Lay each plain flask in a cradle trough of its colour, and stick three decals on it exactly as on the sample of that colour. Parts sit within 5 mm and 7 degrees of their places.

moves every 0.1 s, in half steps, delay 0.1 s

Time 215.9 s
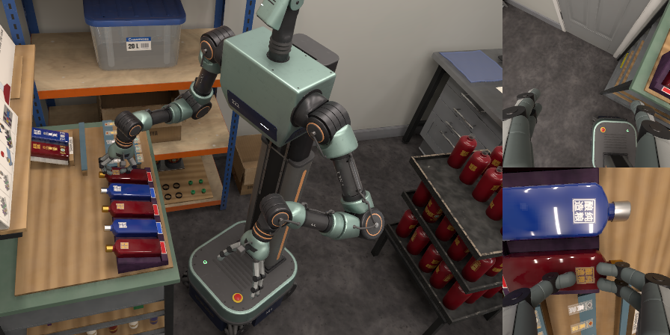C545 R417809534475597493407474472026t500478629i512521631m488522631e483768596 L528777418468590471432500574126t500575645i512426647m488426647e619753455

R501490503496500511500i500499500
R492486499496500513500
R482486496496500513500i500499499
R477490494496500513500
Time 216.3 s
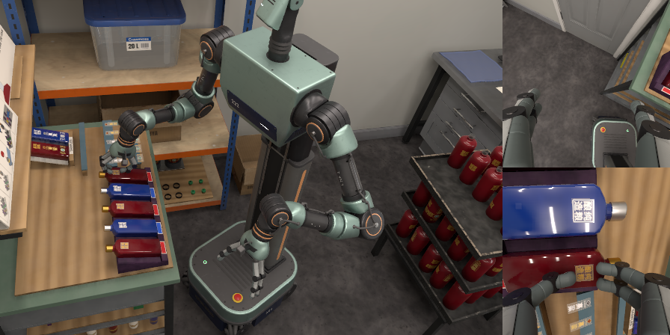C545 R416807534470595491409468473025t500478630i512521631m488521631e486768598 L528777418468590471432500574126t500575645i512426647m488426647e619752455

R480494496497500509500
R488500498498500506500
R496506501
R499510502
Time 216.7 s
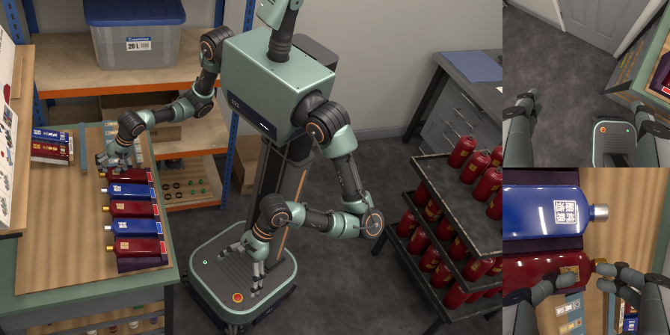C545 R412806533463592489412461474025t500478630i512520631m488521631e485768598 L528777418468590471432500574126t500575645i512426647m488426647e619752455

R499510502
hold
hold
Rt500498502
